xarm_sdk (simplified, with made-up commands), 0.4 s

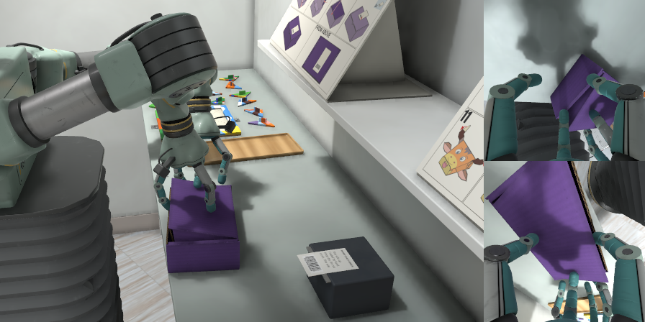R 409 -5 854, 17 2 -98, -50 87 -7, 91, tips 0 -53 146, 48 28 148, -33 40 145. L 434 118 828, -1 -39 -92, 87 -46 18, 79, tips 0 48 147, 41 -24 147, -41 -25 147. Base. Camera 350 -920 1386, 15 88 -44, 99 -16 1
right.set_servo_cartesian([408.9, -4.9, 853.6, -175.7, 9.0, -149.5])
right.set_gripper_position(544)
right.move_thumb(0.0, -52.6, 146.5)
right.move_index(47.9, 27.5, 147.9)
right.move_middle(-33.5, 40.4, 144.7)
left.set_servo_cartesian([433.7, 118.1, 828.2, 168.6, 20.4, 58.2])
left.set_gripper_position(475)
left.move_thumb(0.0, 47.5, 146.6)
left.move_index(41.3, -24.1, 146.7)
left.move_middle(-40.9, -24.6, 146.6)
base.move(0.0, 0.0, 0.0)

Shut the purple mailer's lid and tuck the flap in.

right.set_servo_cartesian([409.4, -5.4, 849.9, -175.4, 7.9, -148.8])
right.set_gripper_position(458)
right.move_thumb(0.0, -54.6, 146.5)
right.move_index(37.0, 21.5, 145.9)
right.move_middle(-33.5, 36.5, 146.1)
left.set_servo_cartesian([434.7, 117.7, 817.4, 168.3, 18.4, 58.5])
left.set_gripper_position(385)
left.move_thumb(0.0, 47.8, 147.2)
left.move_index(41.5, -24.0, 146.5)
left.move_middle(-32.0, -23.1, 148.2)
base.move(0.3, 0.0, 0.0)
